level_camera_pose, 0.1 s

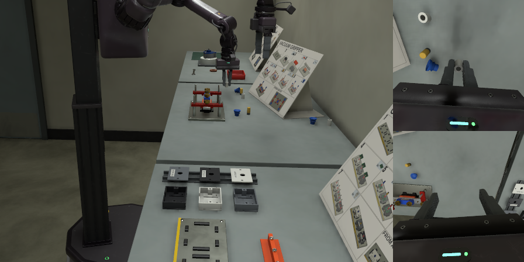R 230 235 1378, 0 100 0, 14 0 -99, 79. L 159 482 1925, 1 100 0, -100 1 -10, 15. Base. Camera 1390, 1 36 93, 100 -2 0
R557559594500600500514500401079 L540621731501600500400501490015 B500500500

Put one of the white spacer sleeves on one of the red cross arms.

L538616729500600500400500490010
